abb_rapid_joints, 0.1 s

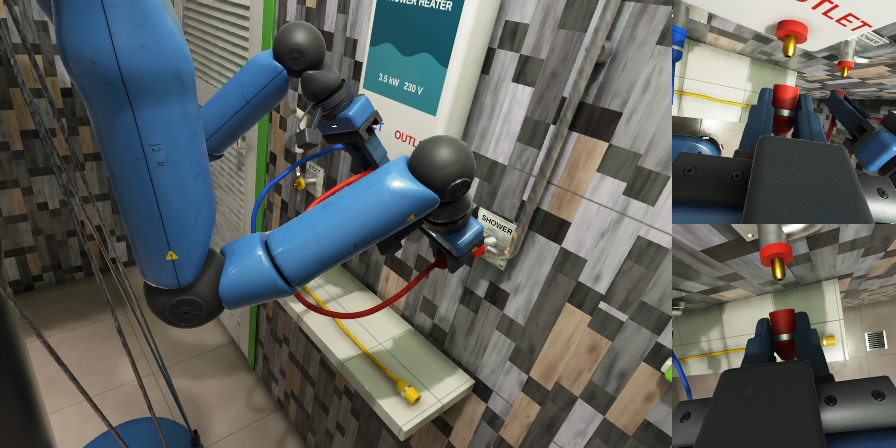R joints 24 0 126 22 -96 -14, 496 -309 283, 57 16 -81, 3 -98 -17, 23. L joints -49 18 119 -14 -98 51, 463 -149 374, 58 -31 -75, 2 -92 39, 23. Torso joints 804. Base. Camera -14 -624 627, 57 67 -49, 80 -58 13
T_ROB_R: MoveAbsJ [23.7,0.4,125.8,21.8,-96.3,-13.8], vmax, fine, tool0;
T_ROB_R: g_MoveTo 22.7;
T_ROB_L: MoveAbsJ [-49.4,18.0,119.1,-14.2,-97.8,51.1], vmax, fine, tool0;
T_ROB_L: g_MoveTo 22.7;
Set_torso [804.0];
Set_base [0.0,0.0,0.0];

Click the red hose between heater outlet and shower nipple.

T_ROB_R: MoveAbsJ [23.2,3.3,123.6,21.8,-97.0,-12.7], vmax, fine, tool0;
T_ROB_R: g_MoveTo 0.0;
T_ROB_L: MoveAbsJ [-47.1,19.1,118.2,-12.8,-97.7,49.5], vmax, fine, tool0;
T_ROB_L: g_MoveTo 0.4;
Set_base [0.2,0.0,0.0];
